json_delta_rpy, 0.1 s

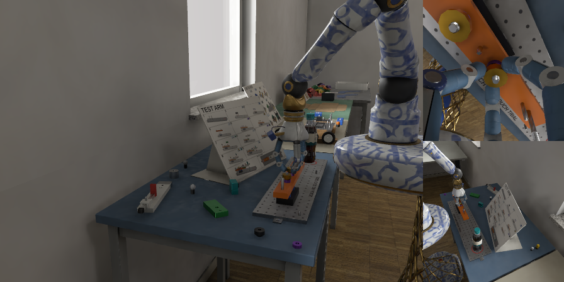R 341 176 102, 0 0 -100, 46 -89 0, 23, tips 0 -18 146, 21 7 147, -16 8 146. Base. Camera 154 1239 445, 38 -89 -24, -92 -39 -2

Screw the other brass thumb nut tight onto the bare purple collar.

{"arm": {"position": {"x": 4.1, "y": 4.6, "z": 9.9}, "rotation": {"roll": 0.0, "pitch": 0.0, "yaw": 2.7}, "grip": 0.17, "thumb": {"thumb_x": 0.0, "thumb_y": -0.9, "thumb_z": 0.1}, "middle": {"middle_x": -1.7, "middle_y": 1.0, "middle_z": -0.4}}}
